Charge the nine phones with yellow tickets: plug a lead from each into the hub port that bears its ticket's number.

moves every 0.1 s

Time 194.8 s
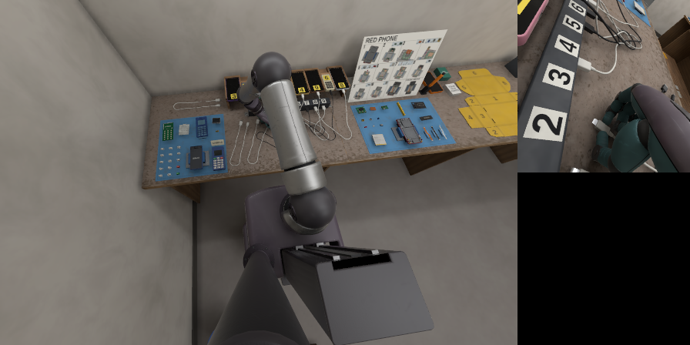C569 R512698398500600500598500478002t517534606i518559607m507543574r490540566l479539560e507579349

Rt501508496i502492496l501500497
Rm500500497r500500497
Rt501508496i501492497m500500497r500500497l501501497
Rm500500497
Rm500500497r500500497l500500498
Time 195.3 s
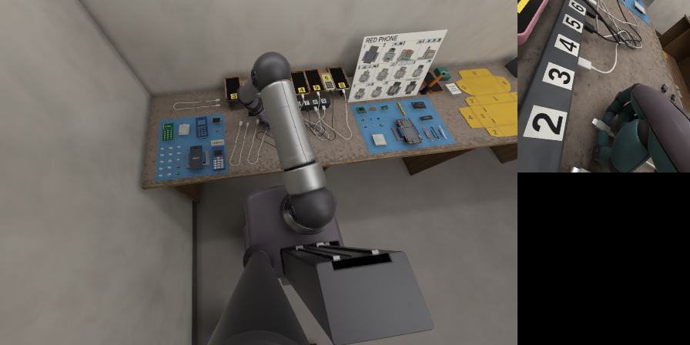C569 R512698398500600500598500478001t518534606i518558607m507543569r490540561l479540555e507579348

Rm500500497r500501497l500500498
hold
R500500499m500500497r500501497l500501498
R500494499
R501484499500499500500
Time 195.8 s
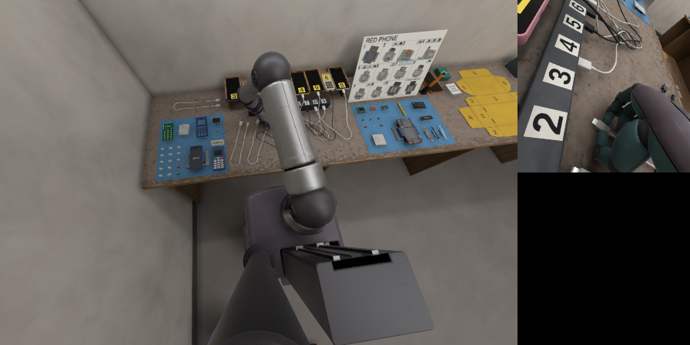C569 R512698398500600500598500478001t518534606i518558607m507543564r490541557l478541552e507579348

R503470500500497500500m500501499r500501499l500501499e502477491
R506457503500493500500e504467486
R509446509501488500500
R515450522501483500500
R521465537502479500500
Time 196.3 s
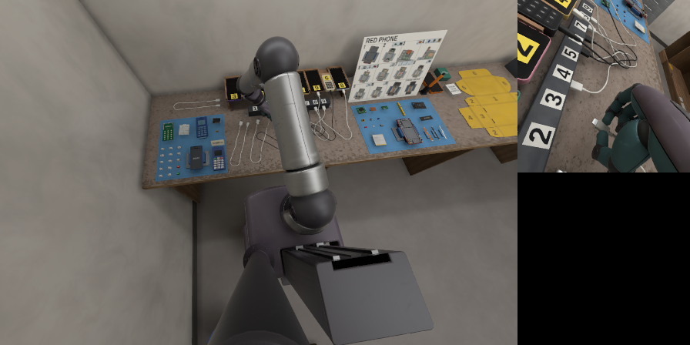C569 R514684399500600500599500487002t518534606i518558607m507544563r490542556l478542551e509567343

R524483547502479500500
R523495547502482500500
R520500539502487500500
R516503528
R511503518
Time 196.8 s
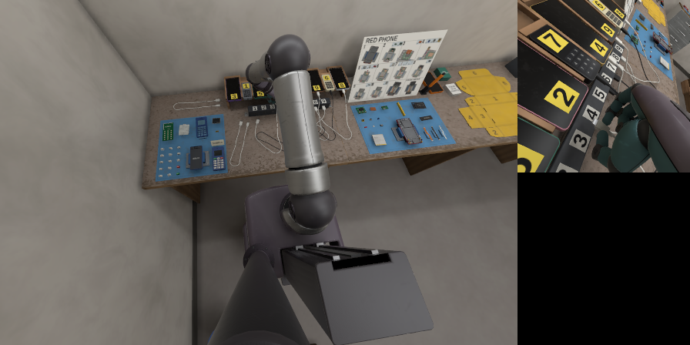C569 R522678416500600502599500512002t518534606i518558607m507544563r490542556l478542551e515568346

hold
hold
hold
hold
R501499501500498499500
R501499503499496499500
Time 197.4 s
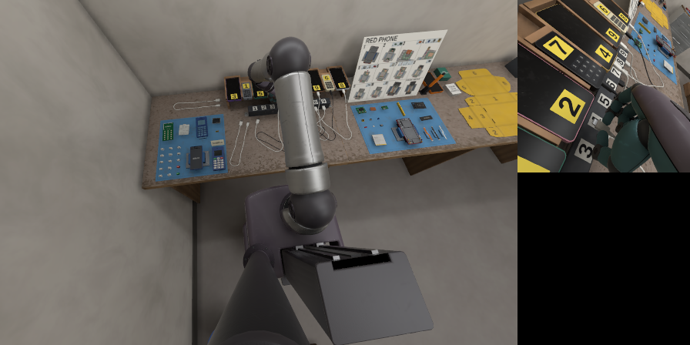C569 R524679420500600503599500514002t518534606i518558607m507544563r490542556l478542551e516570347

R500500504499494498500
R500500504498493498500e495504501
R500500504
R500499504499497499500
R500499503
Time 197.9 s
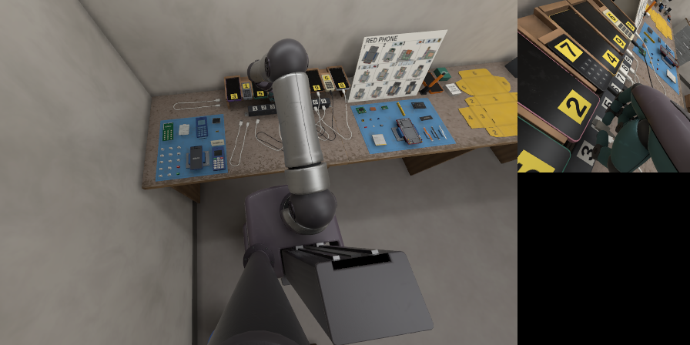C569 R524679422502600501598498521002t518534606i518558607m507544563r490542556l478542551e515571347

R500499502
R500499502
R501499502
R501500502
R501500502500500499500
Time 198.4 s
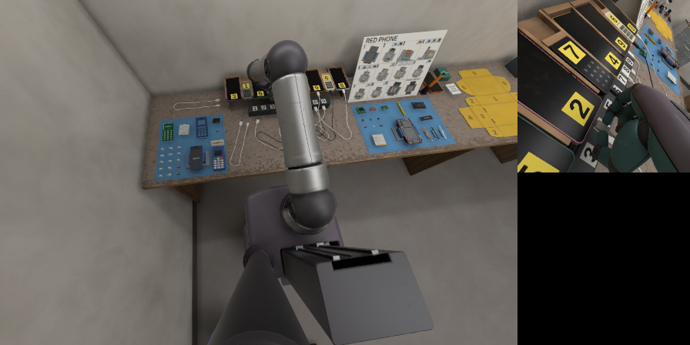C569 R524679423502600501598498521002t518534606i518558607m507544563r490542556l478542551e515572348

R500499503
R500499503501500498500i502491495m500501499r500501499
hold
hold
hold
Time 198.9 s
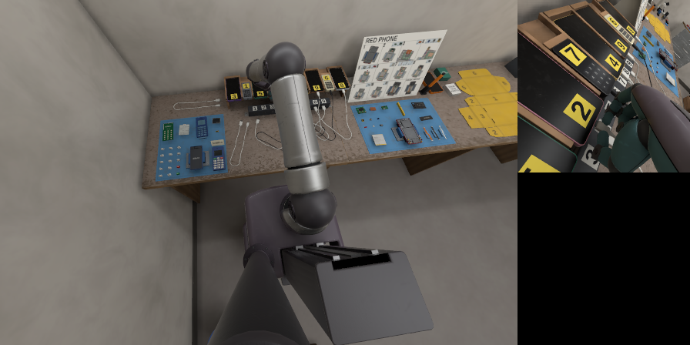C569 R524679424504600501598496521002t517534606i519558608m507545562r490543556l478542551e514573348

hold
hold
hold
hold
R499499501500500500500t502512494i502489493
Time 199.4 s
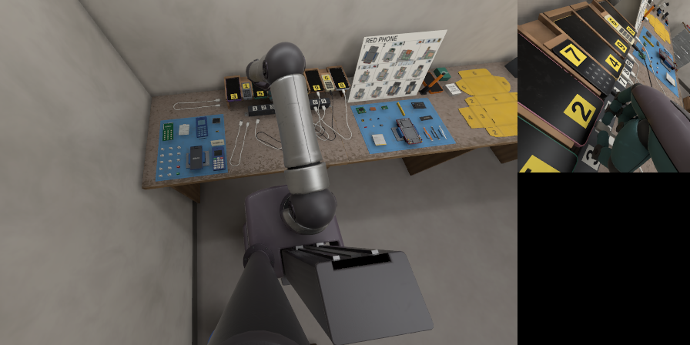C569 R524679424504600501598495521002t517534606i519558608m507545562r490543556l478542551e514573348

R499499503500500499500i502488493
R499499504500500498500t503514493i502486492
R498499505500500497500
R498499505
Rt504513494
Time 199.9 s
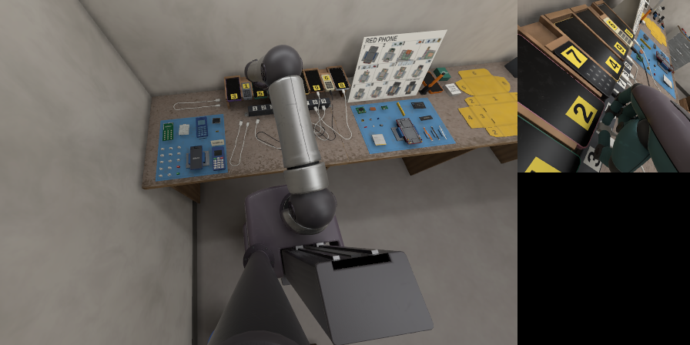C569 R524679425507600501598493521001t516536605i518558608m507545562r490543556l478542551e513575349

R499499504
hold
Ri503486491
hold
hold
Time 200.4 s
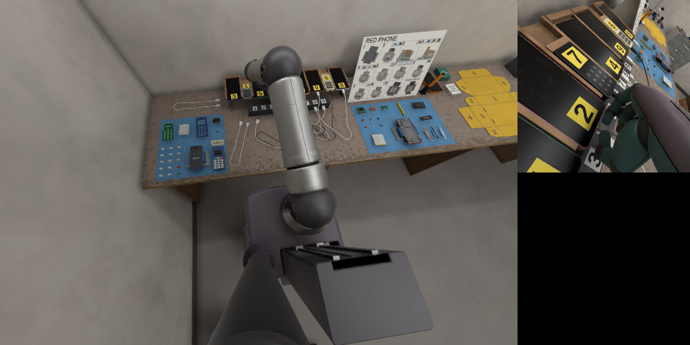C569 R524679426508600501598492521001t515536605i519558608m507545562r490543556l478542551e512576349

hold
hold
R500499501t505511495i502488492
R501499499t502505498i501495497
R500499499t500499500i500501500
R498499499500500500500t500497500i499503500
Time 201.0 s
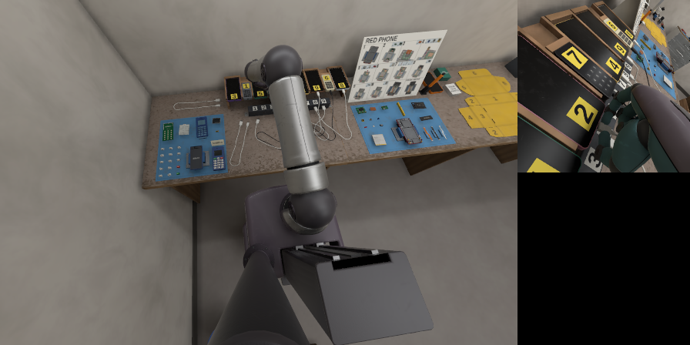C569 R524679425508600501597492521002t515535606i519559608m507545562r490543556l478542551e513575349

Rt500495500i499504500
R499499497
R501500492500502502500t500499500
R502500487499504504500t500501500
R503500483499506506500
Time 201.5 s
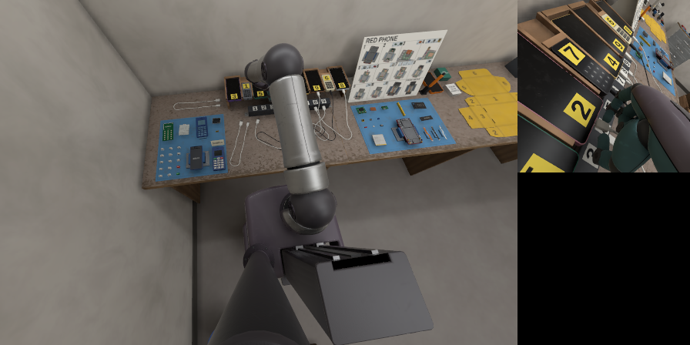C569 R523679423505600501598495518007t515531606i519562608m507545562r490543556l478542551e513574348

R503500482499507507500
R503500486
Ri499501499m500499502r500499501l500499501
Rt501499501i499501500m500499506r500499502
R501500498t502504501i500495500m499499512r500497510l501498509
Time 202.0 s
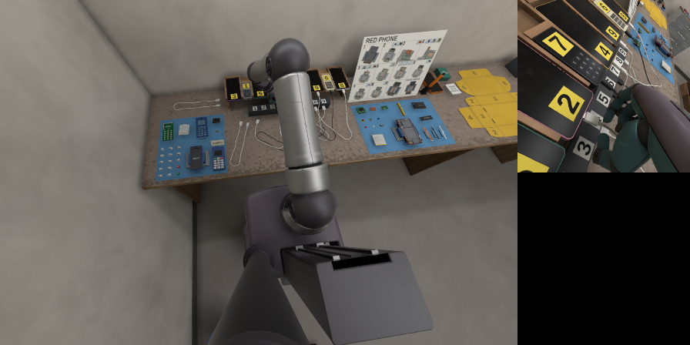C569 R524679419500600500599500513007t516531606i518563608m507544567r490542558l478540552e516571347

Rr500498509l501498508
Ri501495500m500500505
Rt501502500i501495500
Ri501495500
Rt500502500i500494500
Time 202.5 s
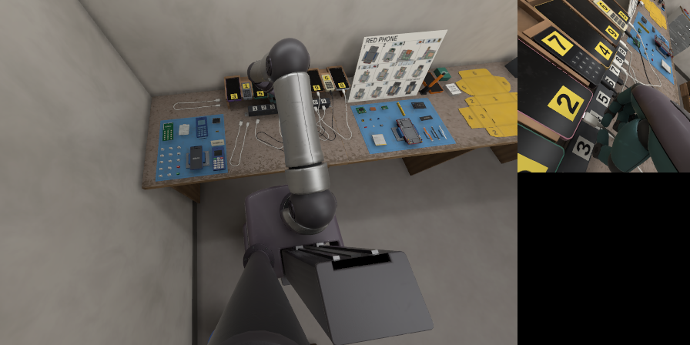C569 R524679419500600500599500513000t518536607i519554609m506544574r490540566l479539560e516571347

Rt500502500i500494499
Rt500503500i501495498
Rt500504500i501495498
Rt500505500
Rt500503499i500499499
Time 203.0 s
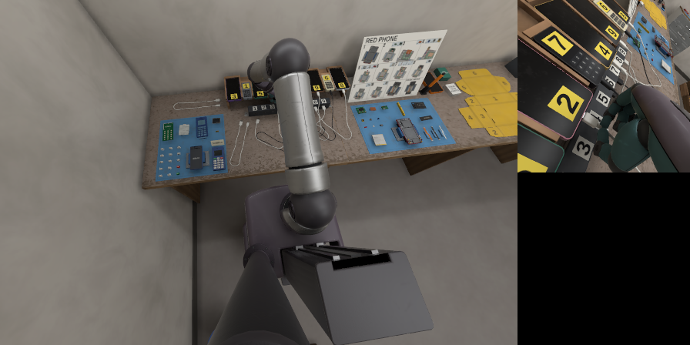C569 R524679419500600500599500513000t517539608i519552609m506544574r490540566l479539560e516571347

Rt500505496i501494496m500500499r500500499l500500499
Rt501510493i502489492m500500497r500500497l501500498
Rt502514491i503486490l501500497
Rm500500497r500500497
R501499502i502489492m500500497r500500497l501500497
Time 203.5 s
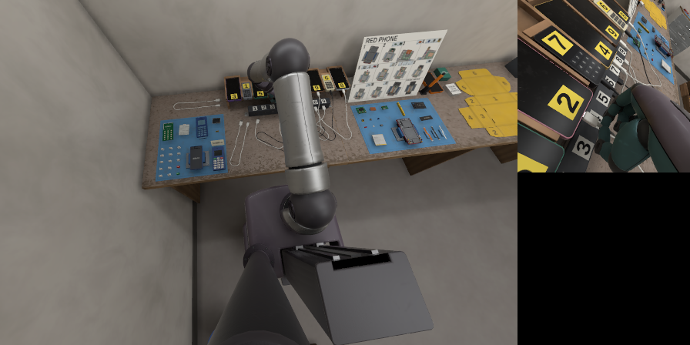C569 R524679419500600500599500513000t517541605i520550607m507544571r490540563l479539557e516571347

R500499504m500500497r500500497
R500499505t502511494m500500497r500500497l500500498
R499498506m500500497r500500497l500500498
R499498507m500500497l500501498
R499498507m500500497r499501498
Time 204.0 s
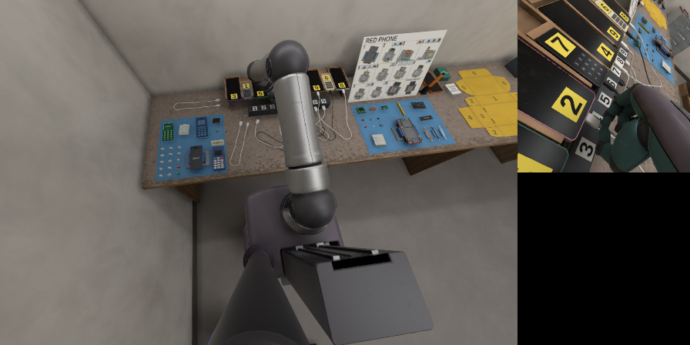C569 R524680420500600499599500513000t516540606i519550608m507544565r491540558l479539553e516572348

R499498506l500501499
Rm500501498l500501499
Rr500501499
Rt503513492l500501499
Rr500502499
Rl500501499
R500498503t503510494i502490493m500500501r500501500l500501500
R501499499t502501497i500501497m500499505r500499502l500499501
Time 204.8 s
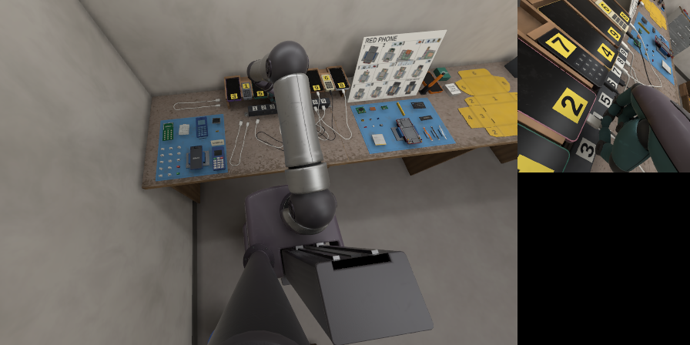C569 R524680421500600499599500513000t516540606i519551608m507545563r490543556l478542551e516573349

R501499498500500500500t501490501i498513500m500498508r500498505l501498505
R500499498t501486501i498516500m500499506r500498509l501498507
Rt501486502i498515501r500499507l501499506
R500499497t500493500i499506500m499501504l500499504
R500496497t500499499r500500502l500500502
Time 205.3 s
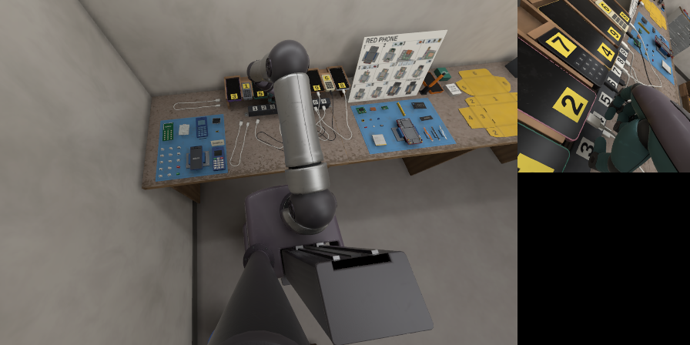C569 R524680420501600499599500513016t517525607i517569608m506543571r490540565l479539559e516572348

R501491497m500500503r500500501l500500501
R502487490
R504485479501500501500e500477487
R498487466501502501500e495473483
R485491458500505501500
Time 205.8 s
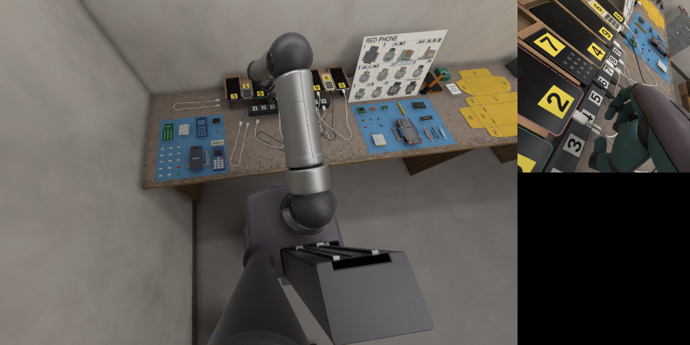C569 R524676416500600500599500513015t517526606i517568608m506543574r490540566l479539560e516565344

R468496459500508500500
R452498467500510500500
R441499477500511500500
R435499482499511500500
R433500484499511500500e466519499
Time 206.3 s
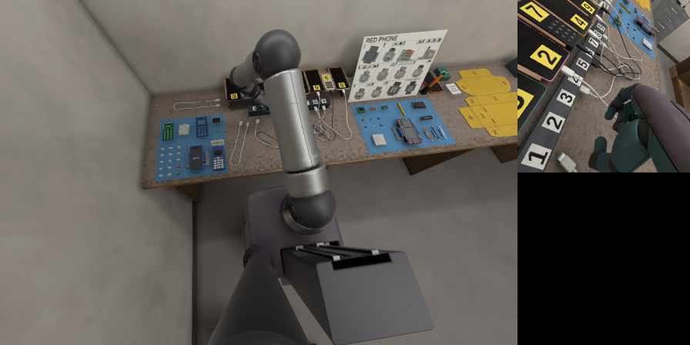C569 R505674402500600500600500500015t517526606i517568608m506543574r490540566l479539560e507563340

R433500484500511500500
R435505484500511500500e470526502
R440515484500510500500e476533506
R451526486500507501500
R466535489500504501500
